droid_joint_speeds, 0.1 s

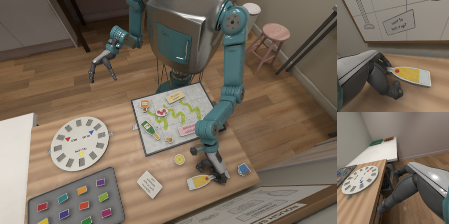R joints 9 13 -15 142 -11 -83 94, 492 -188 92, 62 51 -59, 58 -81 -9, 96, tips 15 -12 123, 21 106 124, 4 106 125. L joints 33 28 -8 93 -9 -87 102, 598 453 -4, 51 -2 -86, -2 -100 1, 31, tips 16 -15 108, 16 -79 108, 6 -44 75. Torso joints 229. Base. Camera 734 329 676, -40 -23 -89, -53 84 2

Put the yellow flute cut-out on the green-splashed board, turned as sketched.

[-0.01, 0.00, 0.00, 0.00, 0.00, 0.01, 0.00, 0.00, 0.000, 0.000, 0.000, 0.000, 0.000, 0.000, 0.000, 0.000, 0.000, -0.03, 0.00, -0.08, 0.09, -0.01, -0.08, 0.08, 0.68, 0.000, 0.000, 0.000, 0.000, 0.000, 0.000, -0.001, -0.001, -0.010, 0.001, 0.000, 0.000, 0.00]
